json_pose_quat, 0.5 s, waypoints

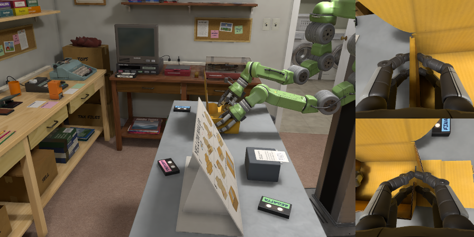R 619 -59 938, 61 6 -79, -3 -99 -10, 0, tips 19 -7 146, 18 6 146, -18 7 146, -18 -8 146. L 682 151 913, 75 1 -66, -13 -98 -16, 3, tips 19 9 144, 18 -9 145, -18 -5 143, -18 14 145. Base. Camera 961 1432 1522, -6 -91 -40, -100 6 1
{"right": {"position": [0.619, -0.059, 0.938], "rotation": [0.043, -0.945, 0.032, -0.322], "gripper": 0.000, "thumb": [0.019, -0.007, 0.146], "index": [0.018, 0.006, 0.146], "middle": [-0.018, 0.007, 0.146], "ring": [-0.018, -0.008, 0.146]}, "left": {"position": [0.682, 0.151, 0.913], "rotation": [0.045, -0.907, 0.093, -0.409], "gripper": 0.003, "thumb": [0.019, 0.009, 0.144], "index": [0.018, -0.009, 0.145], "middle": [-0.018, -0.005, 0.143], "ring": [-0.018, 0.014, 0.145]}, "base": [0.000, 0.000, 0.000]}

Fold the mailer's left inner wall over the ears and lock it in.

{"right": {"position": [0.620, -0.059, 0.934], "rotation": [0.043, -0.946, 0.032, -0.319], "thumb": [0.019, -0.004, 0.145], "index": [0.018, 0.002, 0.145], "middle": [-0.018, 0.003, 0.145], "ring": [-0.018, -0.003, 0.144]}, "left": {"position": [0.679, 0.148, 0.891], "rotation": [-0.040, -0.901, 0.026, -0.432], "gripper": 0.000, "thumb": [0.019, 0.006, 0.143], "index": [0.018, 0.001, 0.141], "middle": [-0.018, -0.003, 0.141], "ring": [-0.018, 0.002, 0.141]}}
